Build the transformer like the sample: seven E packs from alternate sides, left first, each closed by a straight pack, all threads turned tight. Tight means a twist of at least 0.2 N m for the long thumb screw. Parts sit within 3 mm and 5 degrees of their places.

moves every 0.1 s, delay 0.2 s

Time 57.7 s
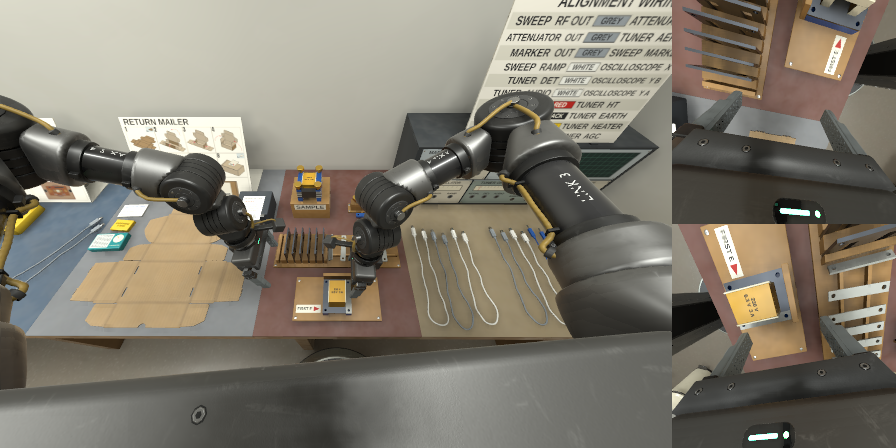C554 R510644318477597500501500600100e581554337 L459639319521598500499500400110e390543316 E496554

R465494546501501519500
R471501539501501517500
R481507526500500512500
R489510514500500507500
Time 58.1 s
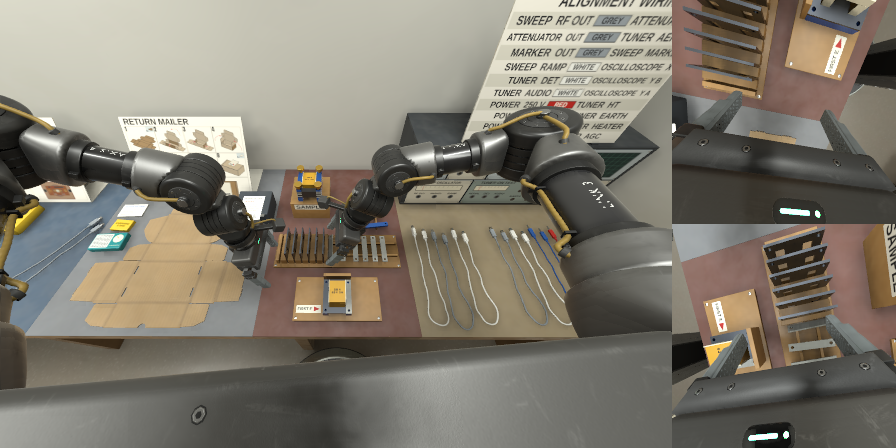C554 R495640339451587500501500600110e588562335 L459639319521598500499500400110e390543316 E496554

R495508505
hold
hold
hold
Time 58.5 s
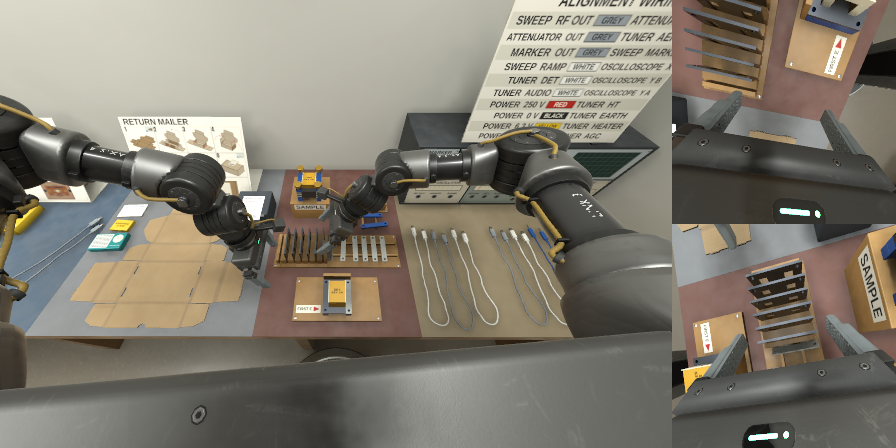C554 R491643345443582500501500600110e588566334 L459639319521598500499500400110e390543315 E496554

R500509499e498503500
R500518499e497509499
R500520499e498512498
R500514499500500500474
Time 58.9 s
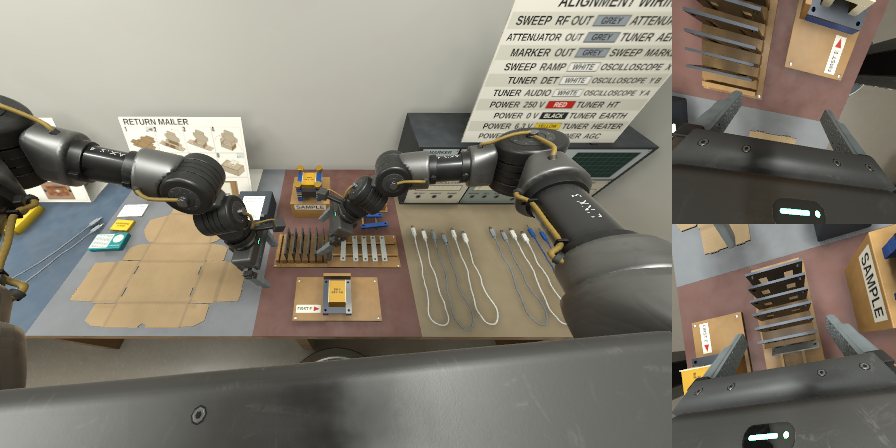C554 R491646344443582500501500600110e588568334 L459639319521598500499500400110e390543316 E496554

R500508499
hold
hold
hold
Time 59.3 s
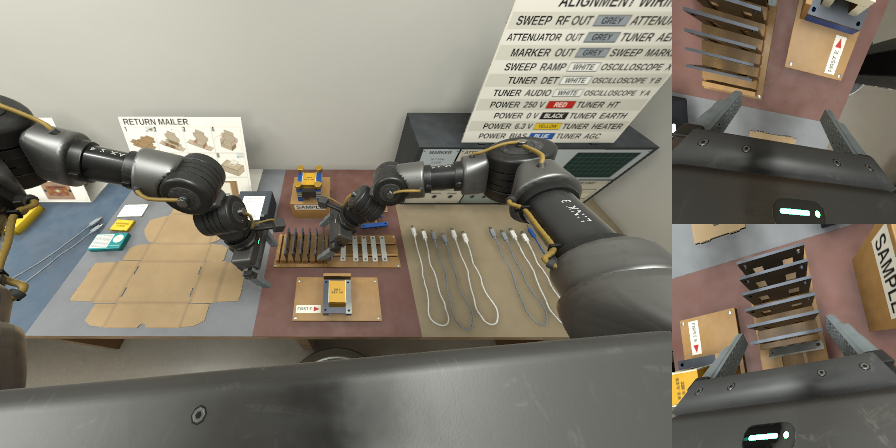C554 R491651344443582500501500600102e587571333 L459639319521598500499500400110e390543316 E496554

hold
R501498500
R501491500
R500481500
R500472500
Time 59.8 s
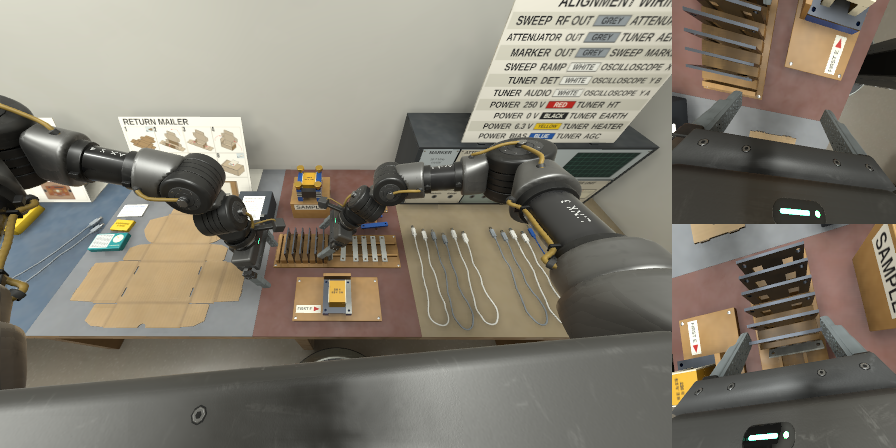C554 R491651344443582500501500600096e588570333 L459639319521598500499500400110e390543316 E496554

R502466498502498501500
R512470493509488502500
R525478487517476503500e532482493
R537487483524467504500e543486487
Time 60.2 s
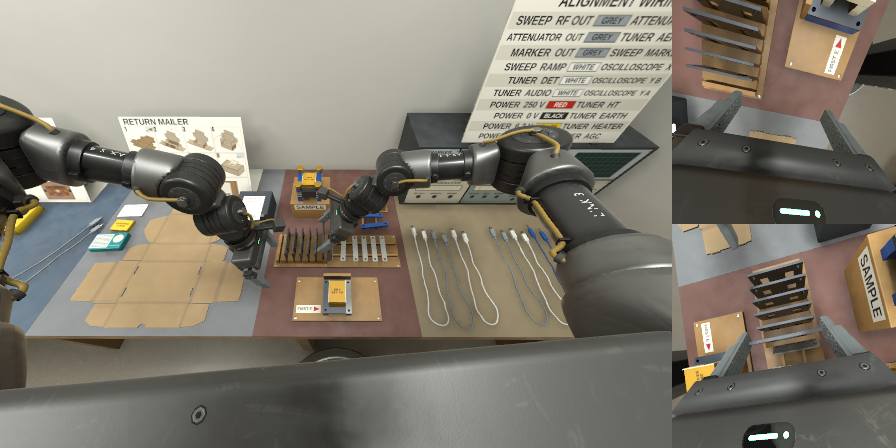C554 R492639344442582501498497600095e592562334 L459639319521598500499500400110e390543316 E496554

R543492483528462506500e550491481
R546496484531460506500
R546499485533461506500
R545501485533462505500
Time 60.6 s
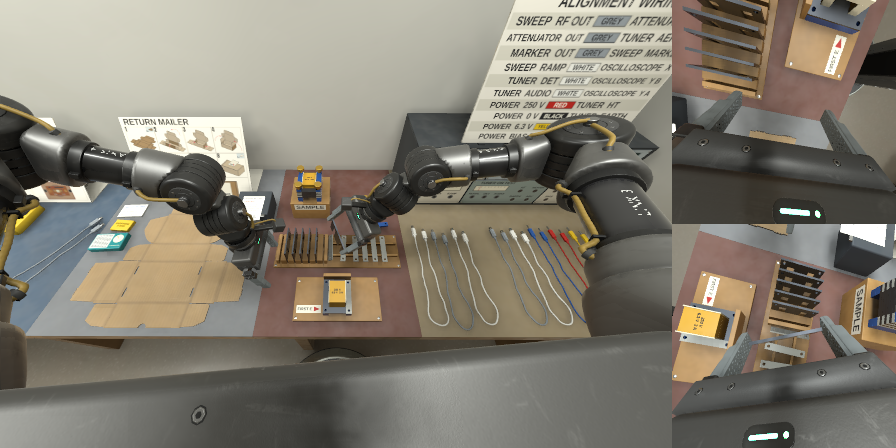C554 R508634337437578500454462580095e612558326 L459639319521598500499500400110e390543316 E496554

R543502485534463505500 L501500500
R538504483535463505500e539502467 L508500505500500502500
R530508480536463505500e531503471 L517499510500500504500
R521512477537464505500 L529498518500500507500
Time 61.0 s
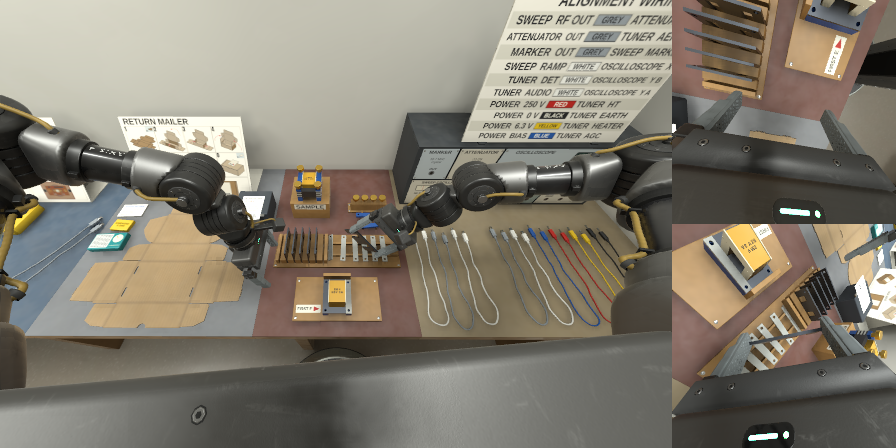C554 R526634331431572501429432518095e632559312 L459639319520598500500500400110e392542317 E496554

R515515474537465506500 L539498526500500510500
R508518471538467506500 L546498530500500511500
R502521469538468506500 L548499530501500511500
R498522468539468505500e504521488 L548499530501500511500e580495508
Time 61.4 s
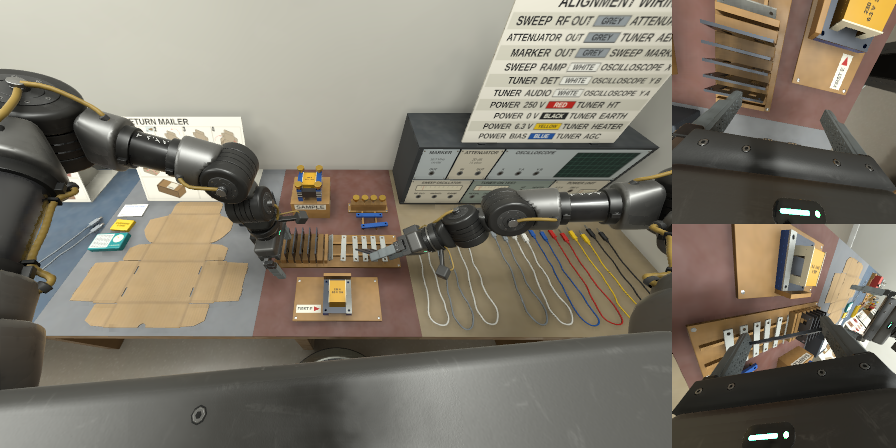C554 R535640320425566501444437446095e640564302 L473639328509600500499500400110e417540326 E496554

R496523469539470505500e501521491 L546501530501500511500e581498502
R492526475533475504500 L541511527501500510500e574510497
R490528482526481503500 L534523522500500508500e564520493
R490524489517487502500 L521532515500500505500
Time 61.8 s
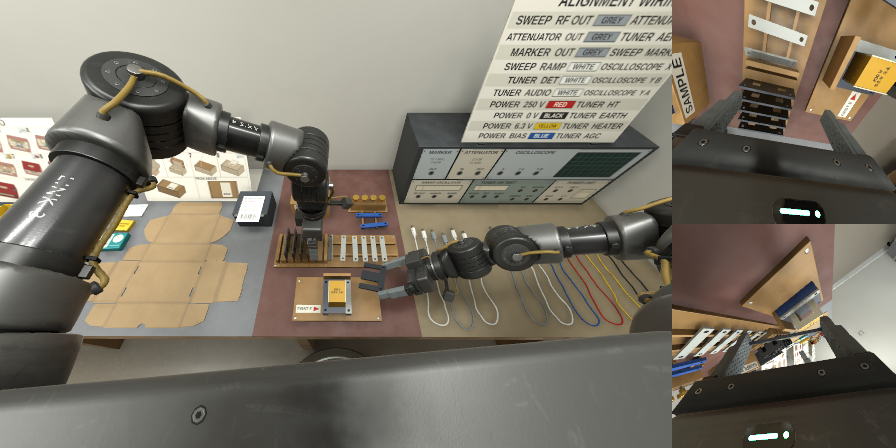C554 R533650307420560501482478404095e640574298 L493639341493600500500500400110e450540327 E496554

R492516495510493502500 L509534508501500503500
R495508498 L502528503
R498503499502499500500 L500519501
hold
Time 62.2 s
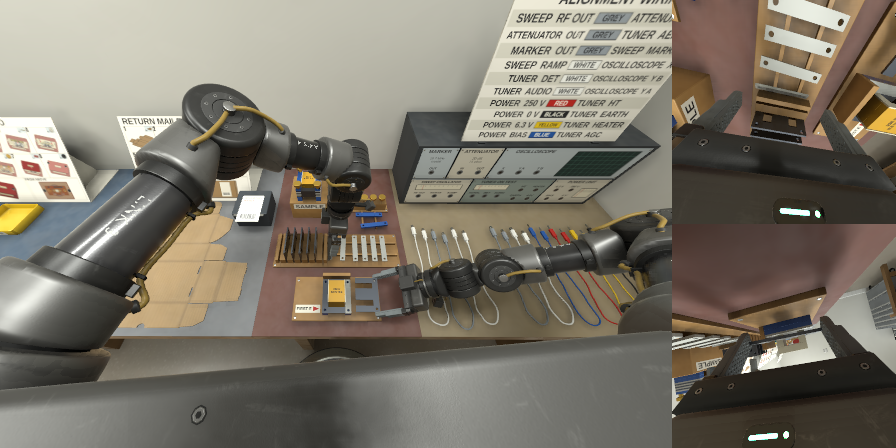C554 R530658303418557501499499400095e637581299 L501651346486599500500500400110e464550324 E496554

L500503500
hold
L499500500
R498500499 L499501500
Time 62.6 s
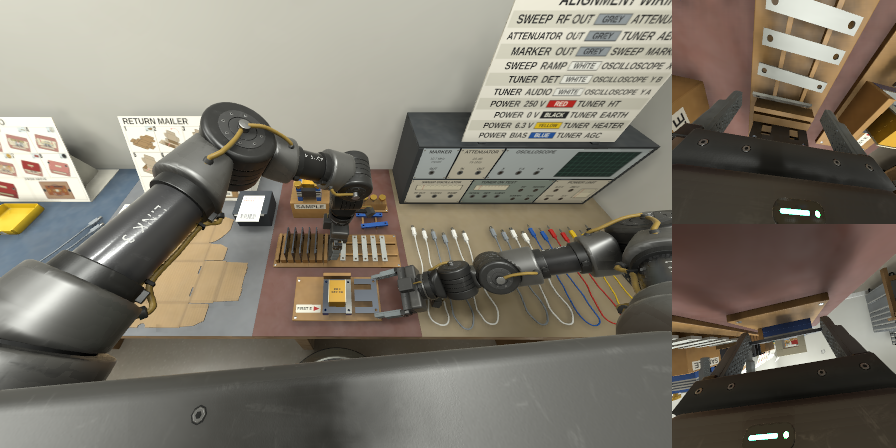C554 R530659303418557501499500400095e637581299 L501655346486599500500500400110e464552324 E496554

R493501499500500501500 L499509500e500511500
R488501500500500502500 L499518500e500521499
R488501502 L499519500e499521498
R490501503 L499515500500500500474e499517498
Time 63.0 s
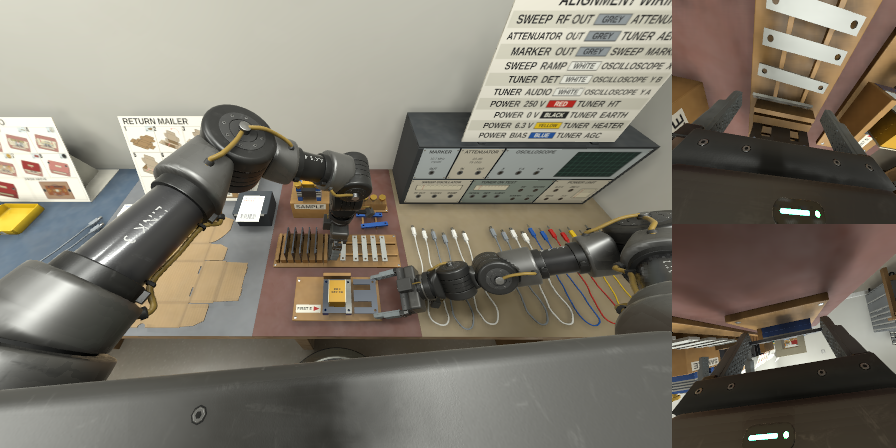C554 R528659303418557501499500400095e635583300 L501658346486599500500500400110e464557324 E496554

R490500502 L500508500
R489500500
R486500500
R485500500
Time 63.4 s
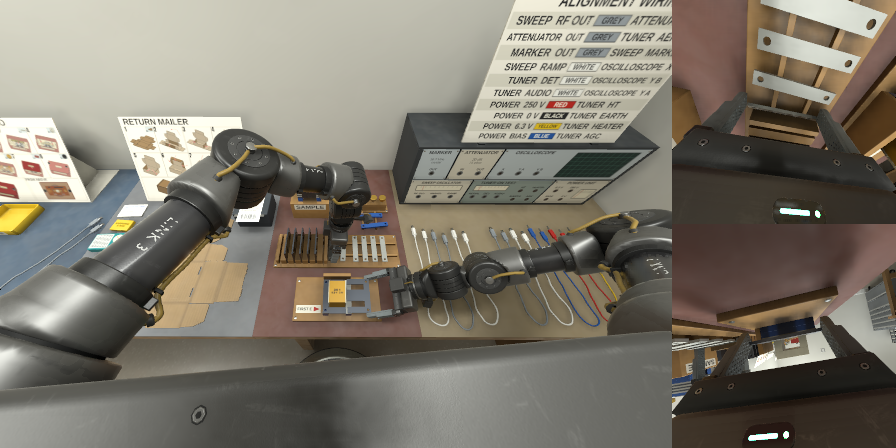C554 R523660304417556501499500400095e632585303 L501663346486599500500500400095e464562324 E496554

R484500500
R487500500
R491500500 L500495500
R496501499500500500510 L500488500
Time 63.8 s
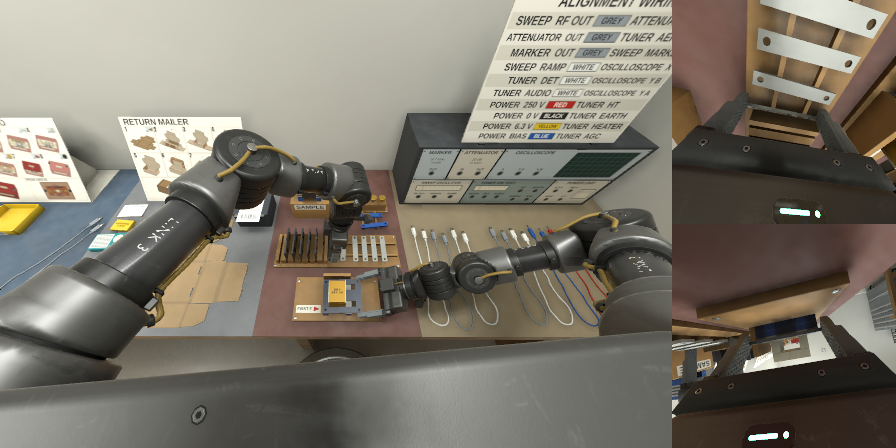C554 R517660304417556501499500400095e627588306 L501663346486599500500500400095e464562324 E496554

R499501499500500500508 L499477499500502499500
L499469497499506498500
L498460492498516494500
R501499500 L496458487498527491500
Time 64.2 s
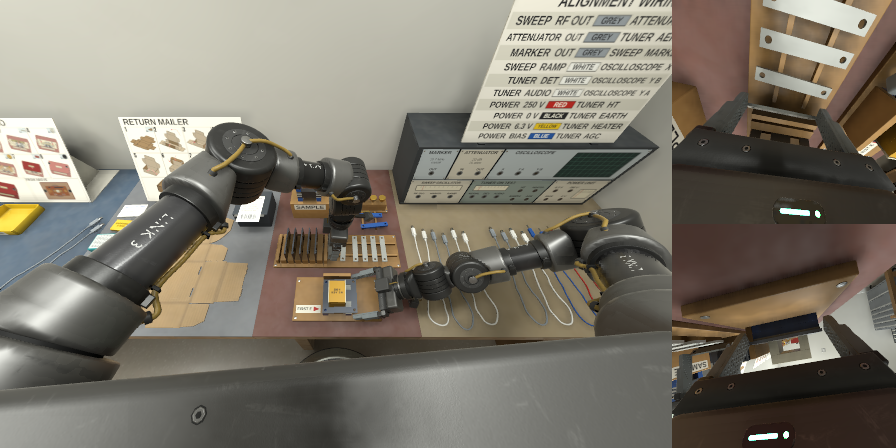C554 R515661304417556501499500400104e626588306 L501657346487599501497500400095e461555325 E496554

R508499500 L494469482499538487500e454468506
R514499500 L494486478500545485500e451481504
R512500500 L494496476502547484500e450492502
R505499500500500500475 L494498477505548483500e452497499
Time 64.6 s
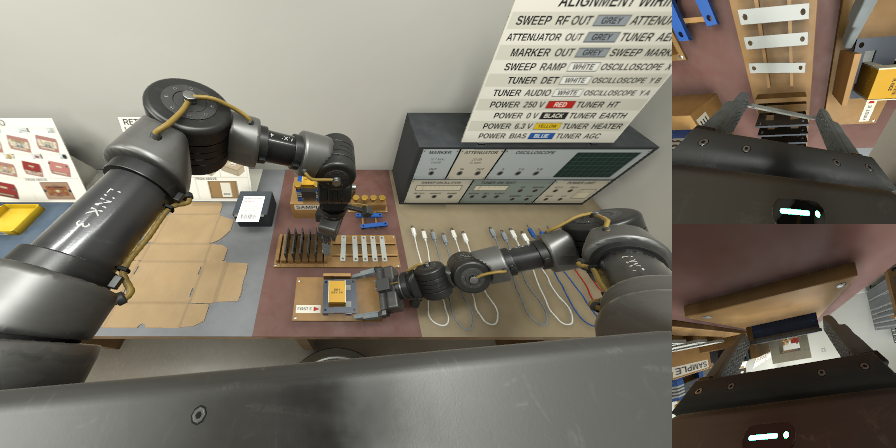C554 R518660304417556501499500400103e629587305 L499642340502600502455503411095e443543328 E496554

R501500500 L493499477508548483500
L493499477511547483500
L493498477515546483500
R499500500 L493499477518545484500
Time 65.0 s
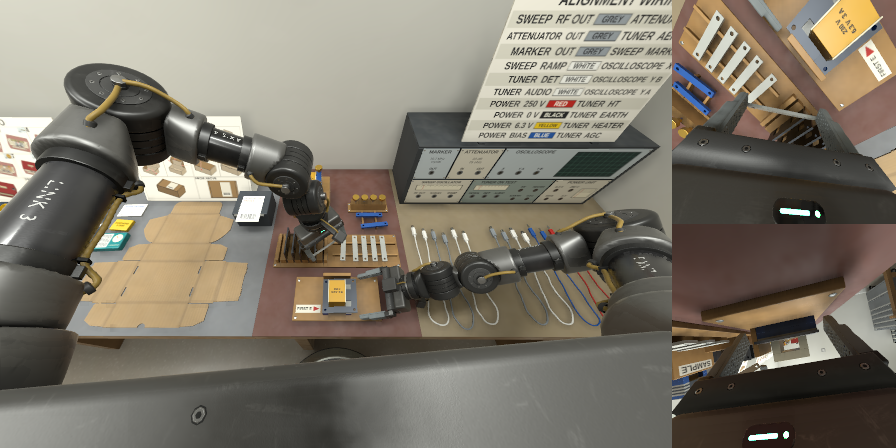C554 R520659304417556501499500400094e630586304 L496641330527596501411525462095e422542327 E496554

R493500500 L493499477520543484500e457514489
R488500500 L493498477522542484500
R488500500 L493497477525541483500
R492501499 L492498476528540483500
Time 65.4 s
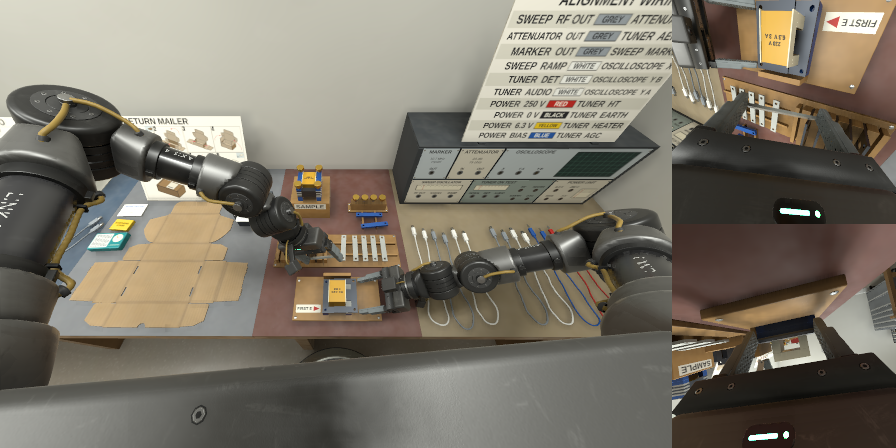C554 R518661304417556501499500400078e628587305 L494642321549587501417547531095e404549322 E496554

R495500500 L492498477531538483500
R497500499 L493501478533536483500
L494512479532531485500
L494524482530526486500e473547469
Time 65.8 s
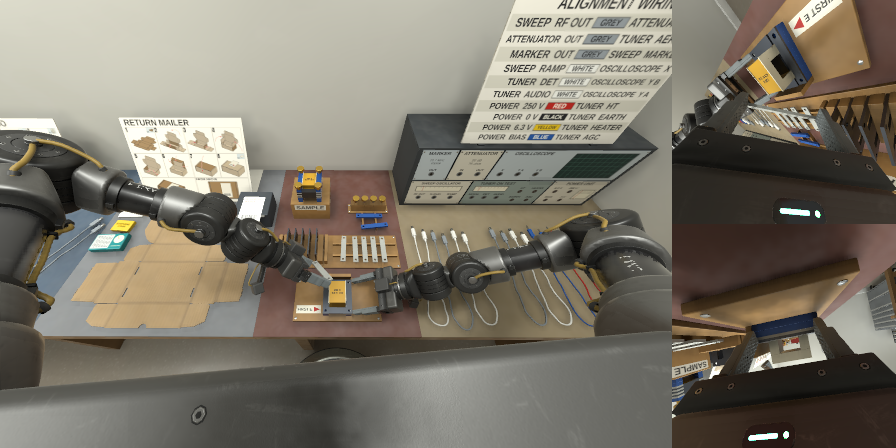C554 R515661304417556501499500400078e626589306 L491641311569572500462536585095e385562312 E496554

R502500500 L495534488522518490500e484546474
R504500500 L497536493512510495500
L499529497506505498500
L500520498504502499500
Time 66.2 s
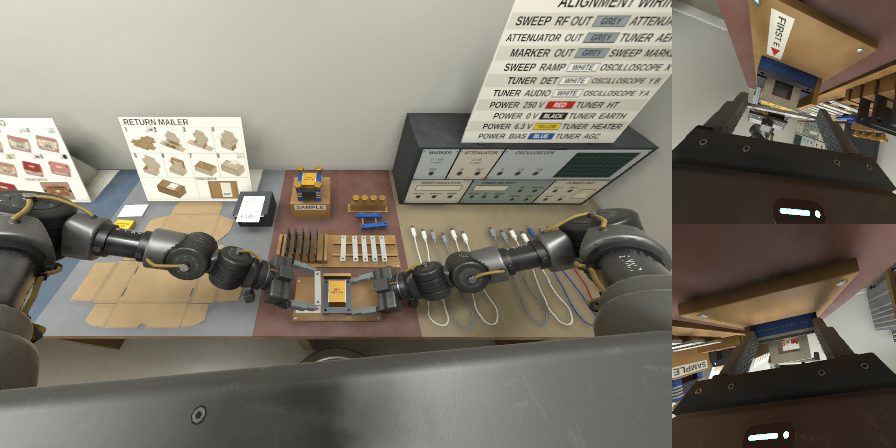C554 R516660304417556501499500400078e627588306 L489651304581559500497505600095e378579302 E496554

L500510499502501499500
hold
L499501500
L500500500
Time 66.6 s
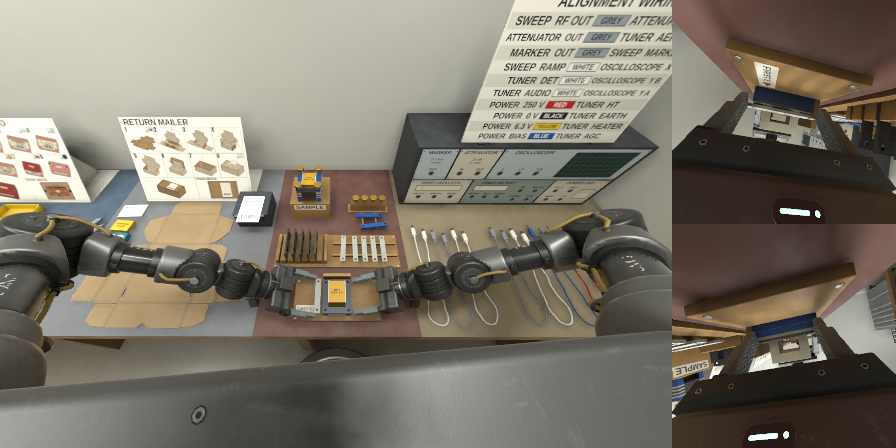C554 R516660304417556501499500400078e627588306 L488659303582558500501500600095e378584300 E496554

hold
L501499500501500500500
hold
hold
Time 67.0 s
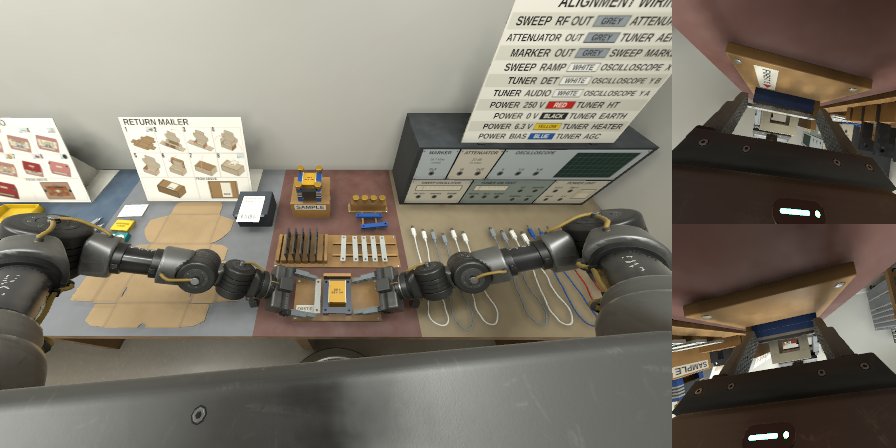C554 R516660304417556501499500400078e627588306 L488659303582558500501500600095e378584300 E496554

R508493500496503497500 L500499500499500505500
R518485501490507494532 L501499500499500510500
R528476504479516489500e517464502 L507500500499499508500
R535471507469526485500e516453505 L511503500500498504500
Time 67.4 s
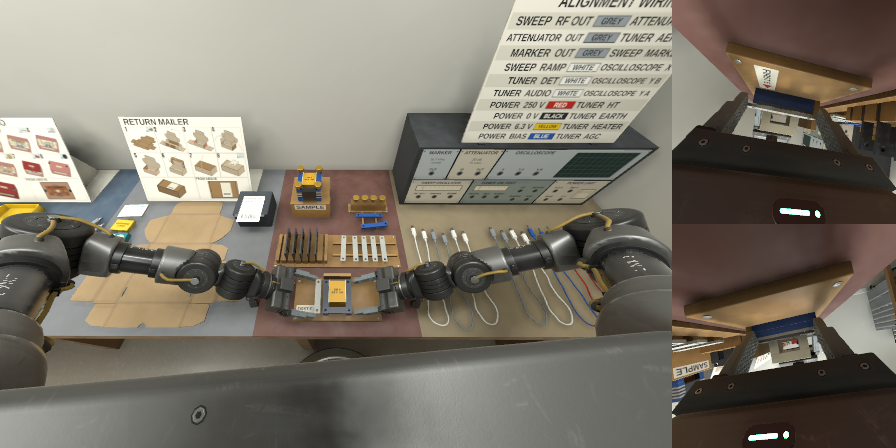C554 R518658304419559501496496400078e630584305 L488659304579561500500500600095e381581303 E496554

R533473511465533484500e510453507 L509503500500498501500
R528478514464538485500e503456510 L504502501
R523483516466541485500 L501502501
R521486518467542485500 L501502501500500500510
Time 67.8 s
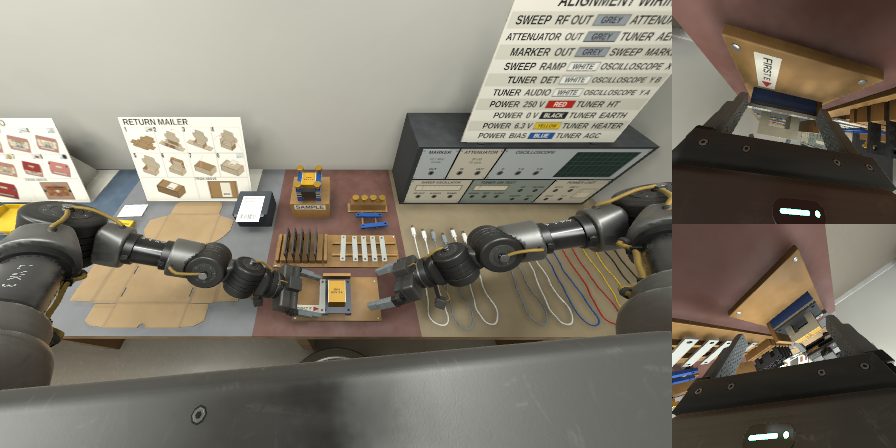C554 R531647307432574501455460420110e634565308 L491659304575566501498500600095e384582305 E496554

R518490520470544486500 L500501500500500500508
R516494523472546485500
R512500524475547485500e472474524 Le501500500
R509504526477549484500e465477527 L499500500e499499500
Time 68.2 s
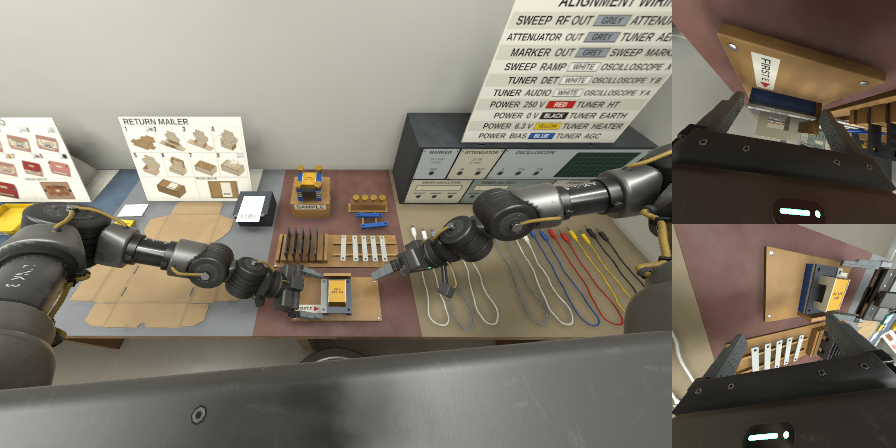C554 R540642315450586501414450486110e630552314 L492660304576565501498500600105e384583305 E496554

R506509529481550484500e460484528 L494500500500502500500e497495500
R504513531484551484500e458491526 L490499500501503500500
R503515531487552484500e457496524 L492499501
R503516530490550484500e455500522 L497500500500500500475
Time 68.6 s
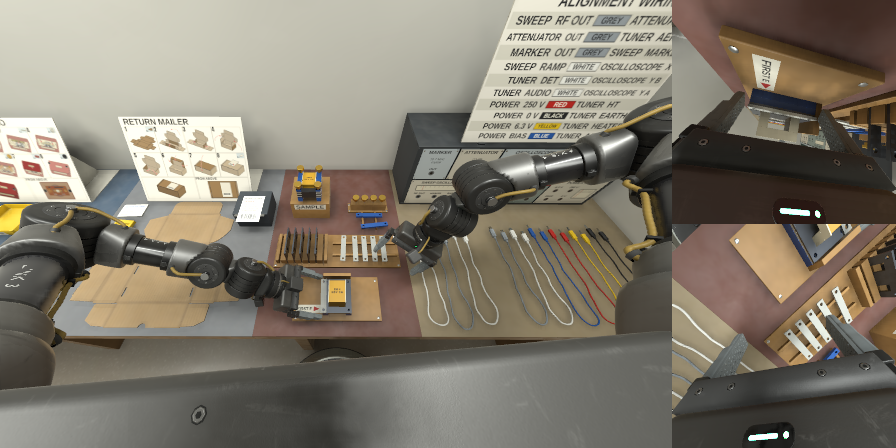C554 R544644326471596501424476560110e614545325 L490660304576566500500500600103e383581305 E496554

R502516528494544486500
R502517525496538489500
R502515519498528492500 L500501499
R501511514500517494500 L501500500
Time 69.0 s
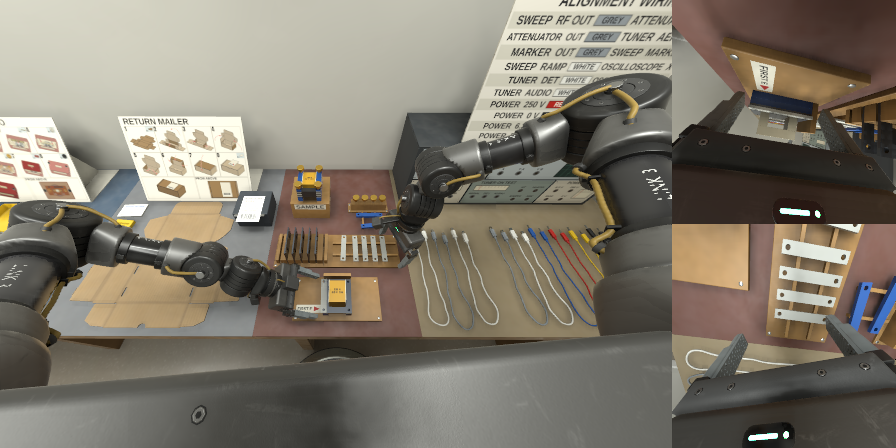C554 R545651339493600500478498598110e598548333 L489660304576565500500499600103e383581305 E496554

R500506507500508497500 L505500500
L508500499
R501500500501501500500 L508500499
R501500499 L505499500
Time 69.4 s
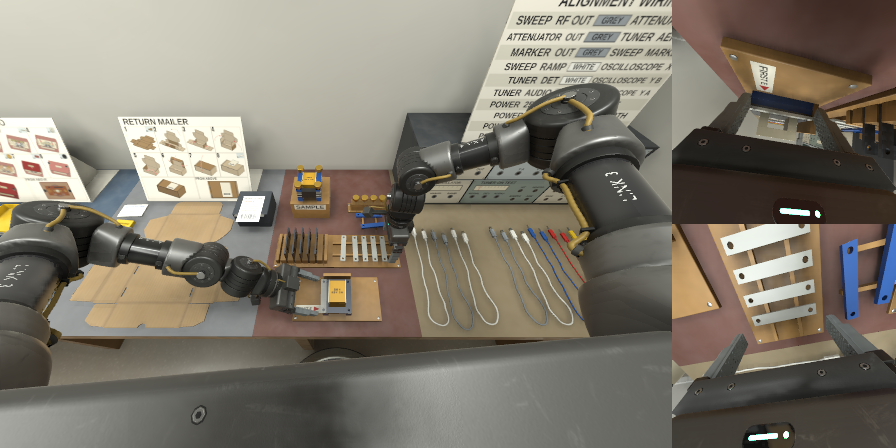C554 R545655344500600500501500600110e594550334 L490660304576565500500500600078e384582305 E496554

hold
hold
L498500500
L496500500
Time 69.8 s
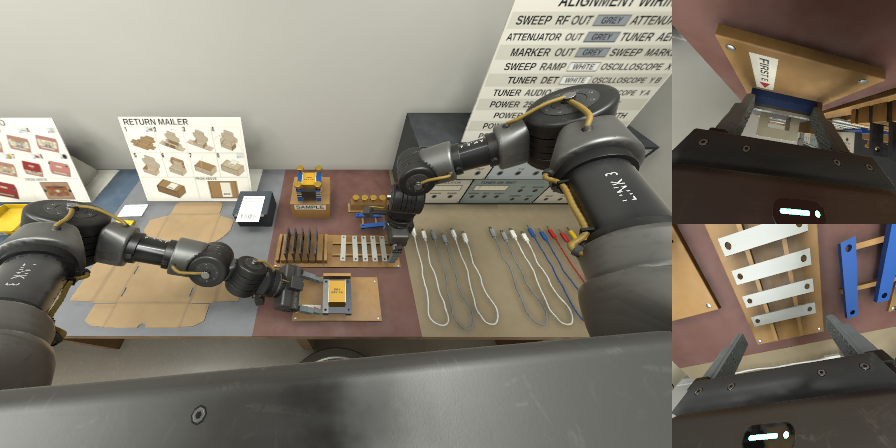C554 R545655344500600500501500600110e594550334 L492660304576566500500500600078e385582306 E496554

hold
hold
hold
L492493500496497500500
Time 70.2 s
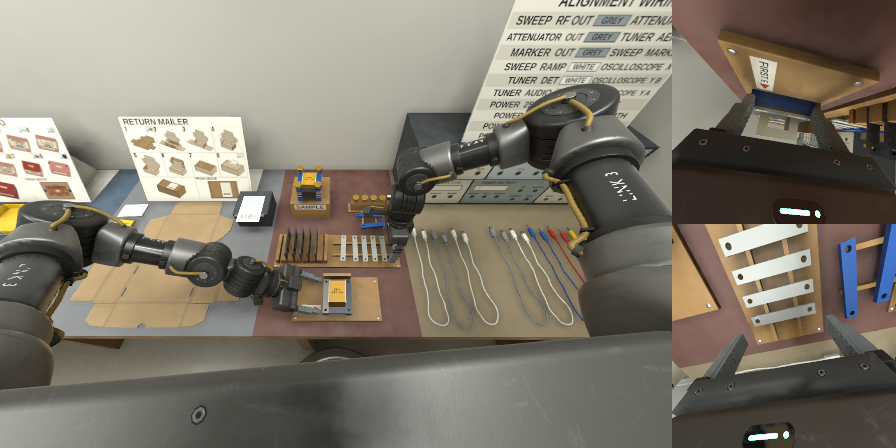C554 R545655344500600500501500600110e594550334 L491660304576566500500499600078e384582305 E496554

L484484500491492501532
L474475503481483502500
L468470507471474503500
L469472511465468504500e478465491
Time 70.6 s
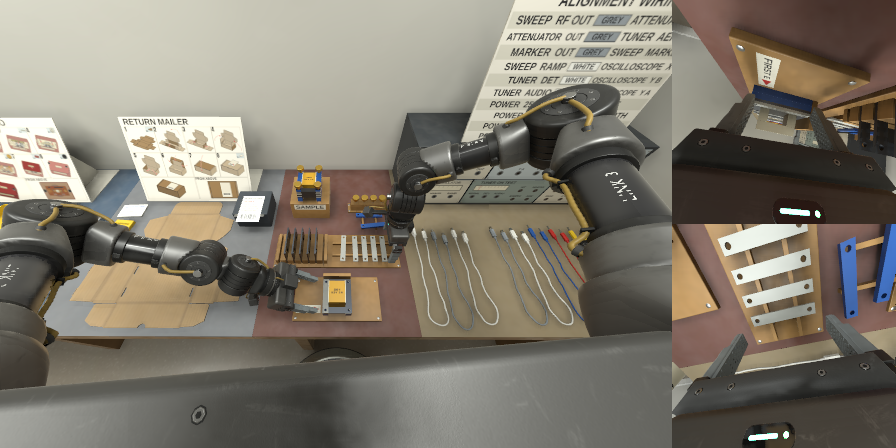C554 R545655344500600500501500600110e594550334 L486655304575566500492509599078e378576303 E496554

L474477515462465504500e485469494
L479481517461463504500e491475496
L481484518462462504500e493477497
L484486520463461504500
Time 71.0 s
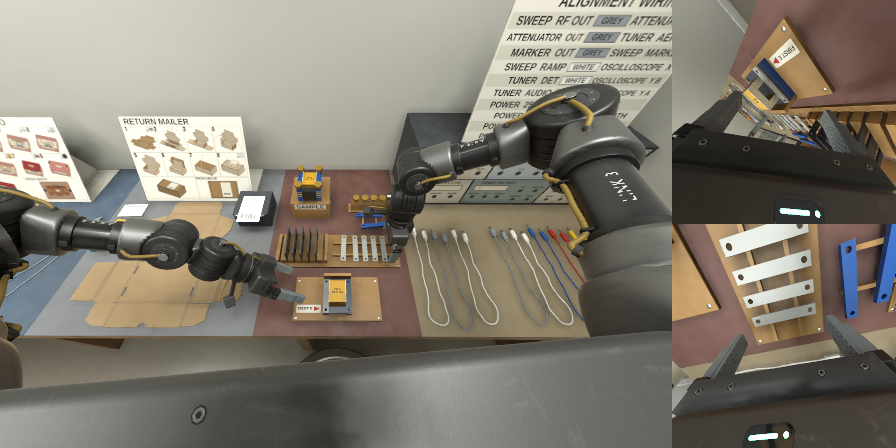C554 R545655344500600500501500600110e594550334 L474644309571570500448552568110e370563299 E496554

L486489522464461504500
L490492526464461504500
L493495529465461504500
L497498532465459505500
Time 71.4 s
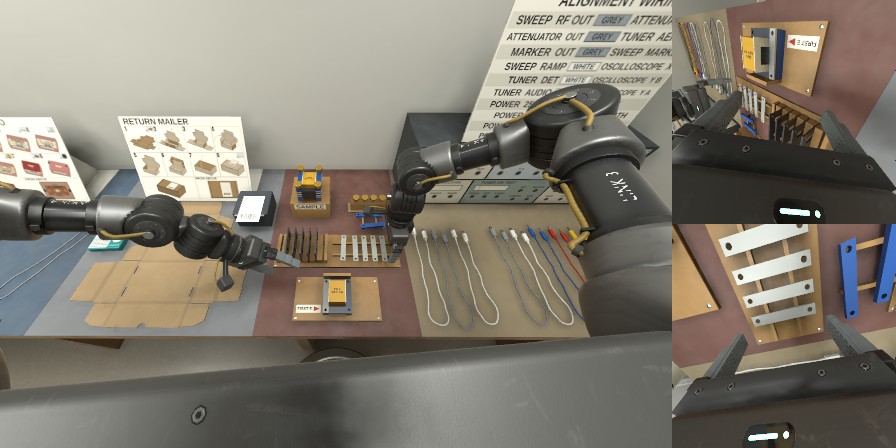C554 R545655344500600501501499600110e594550334 L467639318567574500426567495110e369556300 E496554

L499500533466458505500e516495516
L500502533467459504500e517498516
L500504532468459504500e517502515
L500508527473464503500e514505511
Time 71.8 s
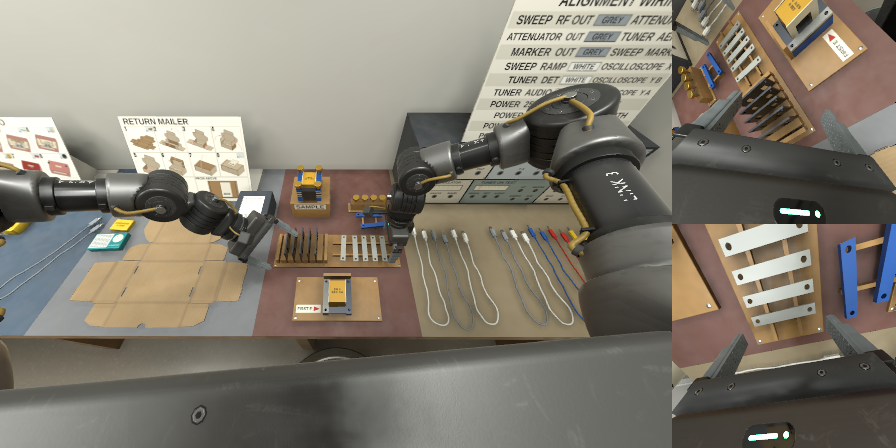C554 R545655344500600500501500600110e594550334 L466638332562579500447541426110e375554305 E496554

L500511522478470503500
L499511515485478503500
L500509509491486502500
L500505504495492501500
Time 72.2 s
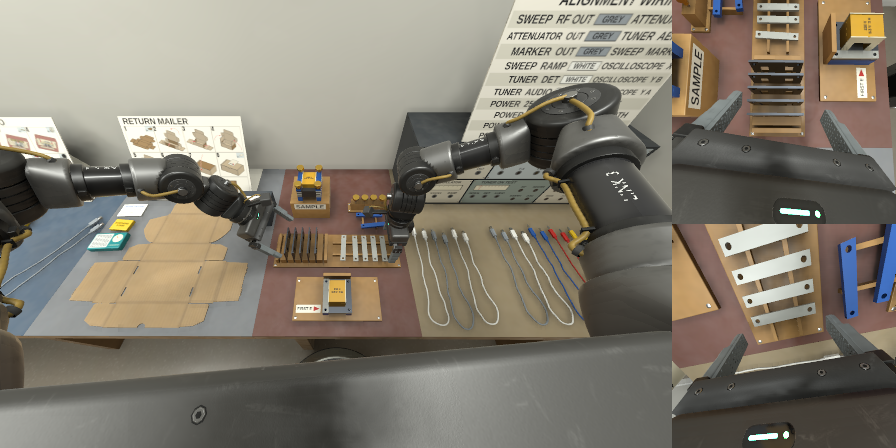C554 R545655344500600500501500600110e594550334 L466641343558581499490506401110e381557309 E496554

L500502500
hold
hold
L500509500
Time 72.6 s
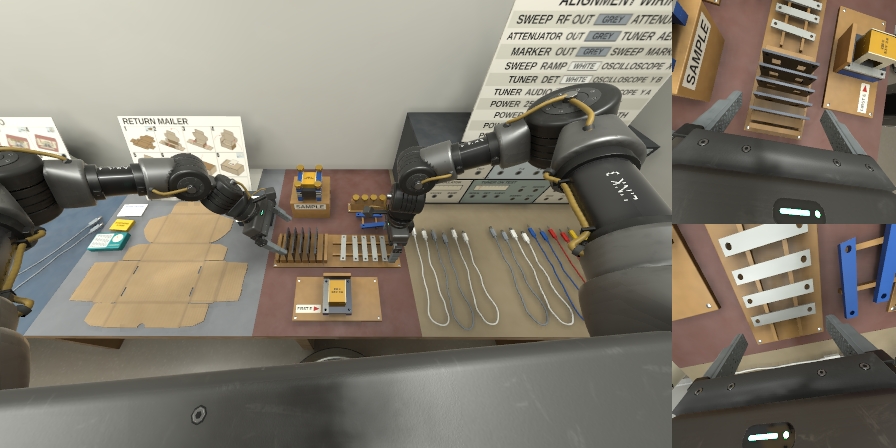C554 R545655344500600500501500600110e594550334 L466643344557582500500500400110e381558310 E496554

L500518501
L500519500
L500514500500500499474
L500508500
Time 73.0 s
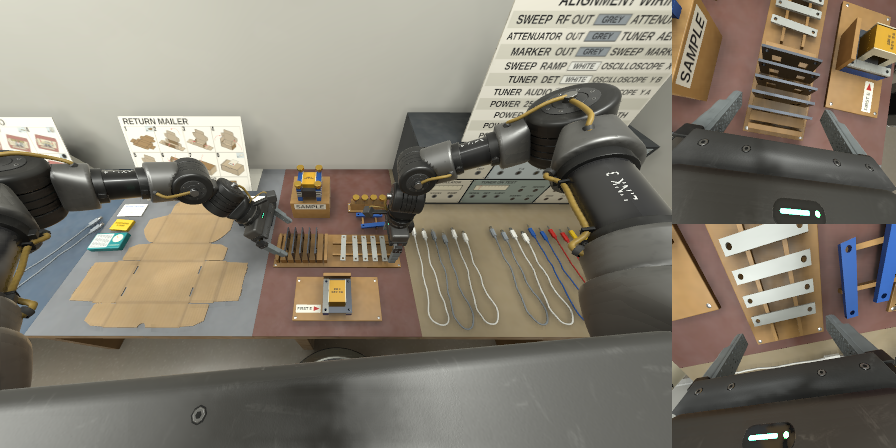C554 R545655344500600500501500600110e594550334 L466648345557582500500500400110e382562310 E496554

hold
hold
hold
hold
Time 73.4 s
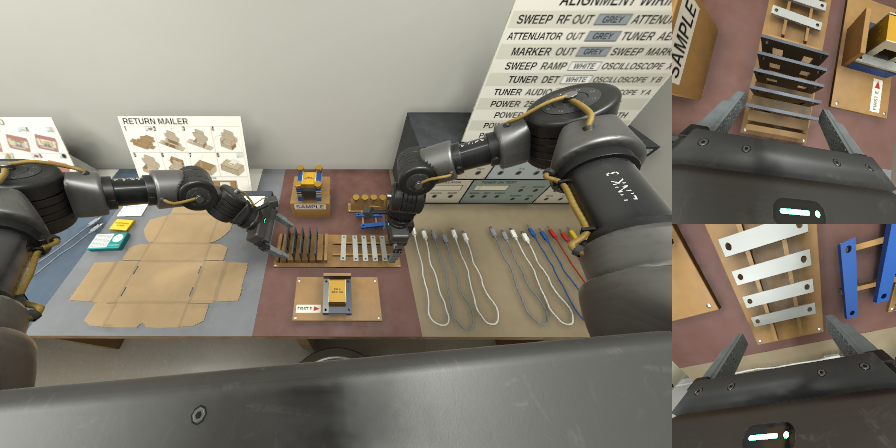C554 R545655344500600500501500600110e594550334 L466651345558582500500500400096e383563310 E496554

L500498500
L500491500
L500481500
L500471500e496479500
L500466497502502500500
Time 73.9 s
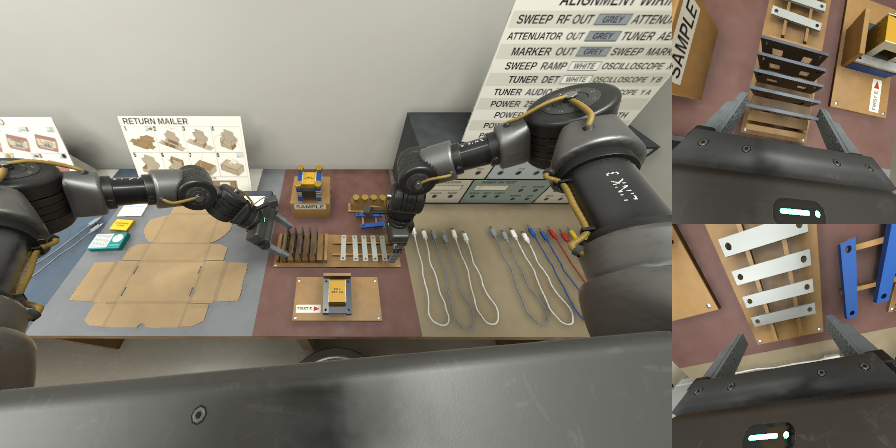C554 R545655344500600500501500600110e594550334 L466648344558582500500500400095e382561310 E496554

L497471486509512499500
L495480473517524497500
L497487468524533495500
L500492468528537495500
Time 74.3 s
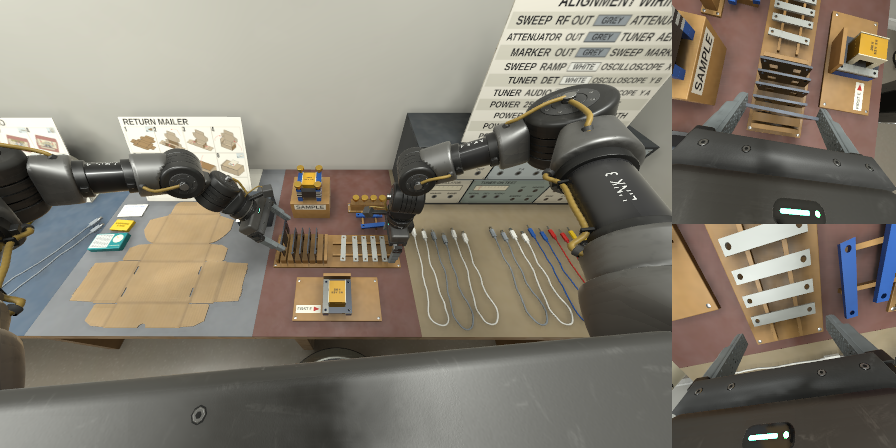C554 R545655344500600500501500600110e594550334 L465637341558581501488509401095e376554306 E496554

L504495469531539495500e486500487
L507498472532539494500e489502489
L508500474533538494500e491506490
L507502475533537495500e492507491
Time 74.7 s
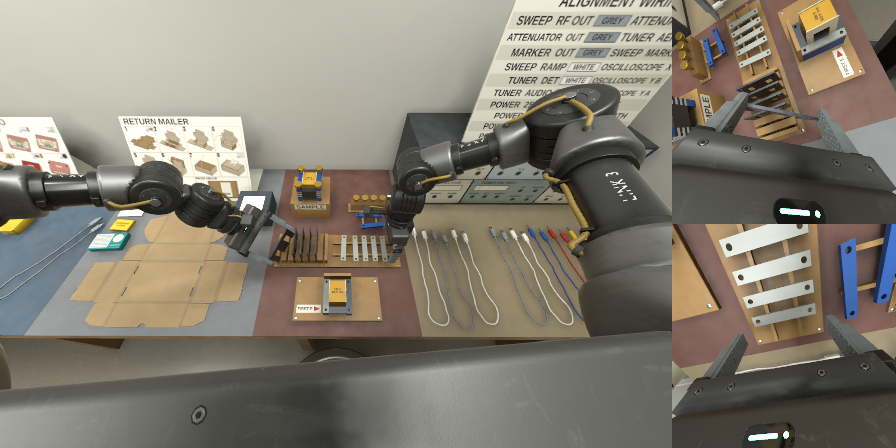C554 R545655344500600500501500600110e594550334 L466633327564576500443548434095e370553300 E496554

L506505476535537495500e494511492
L506508477536536494500e494512492
L507509481536535494500e494514492
L507512483536534495500e495516493
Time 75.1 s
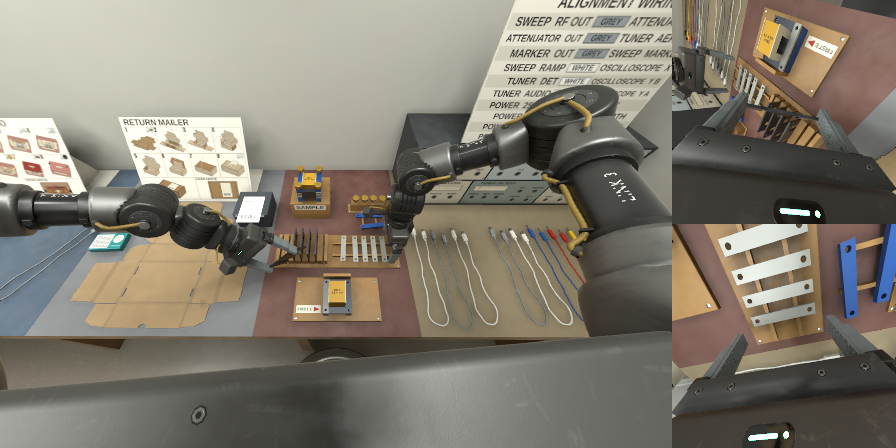C554 R545656344500600500501500600110e594550334 L469635317570571500429570502095e367558297 E496554

L506516485538534495500e498519494
L506518486538533494500e500520495
L506521487539532494500e501522495
L507523488538530494500
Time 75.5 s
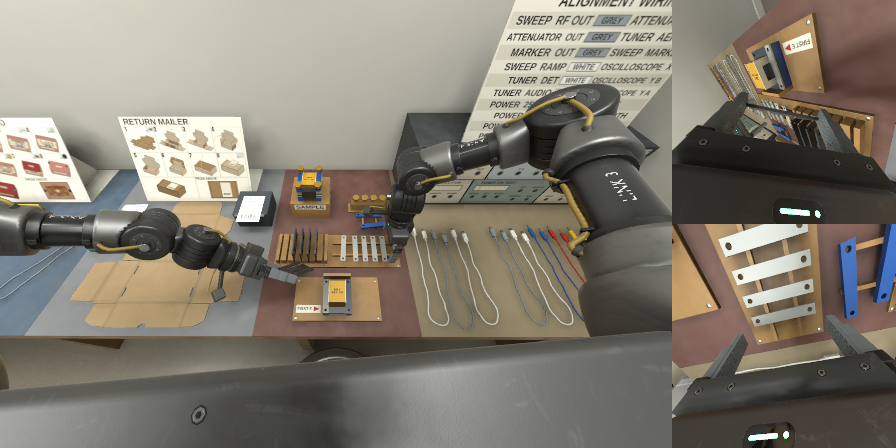C554 R545655344500600500501500600110e594550334 L471641310576565500453555569095e366565294 E496554

L509526490533525495500
L511527491527520497500
L510523493518513498500
L507516496510507499500
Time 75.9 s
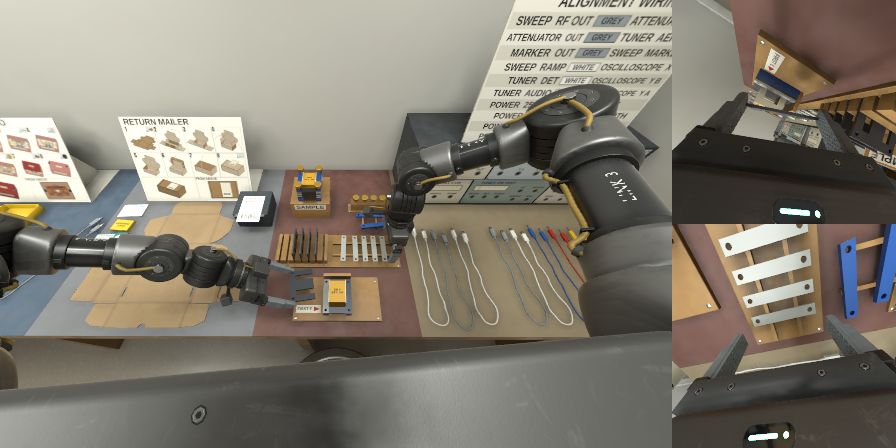C554 R545655344500600500501500600110e594550334 L475652305581559499491514599095e369576294 E496554

L504509498505503499500
hold
L500500499
hold
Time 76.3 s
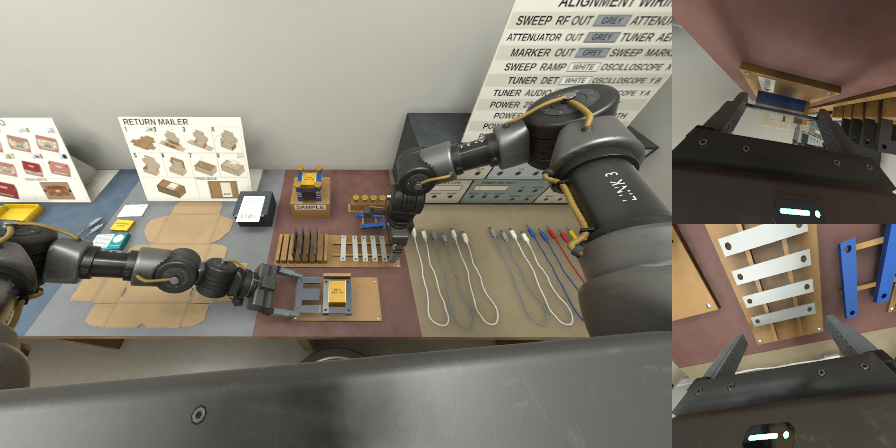C554 R545655344500600500501500600110e594550334 L477658304582558500501500600095e371580294 E496554

hold
R500509501 L506501500500500499500
R500518501 L512502500500500498500
R500520500 L513502501
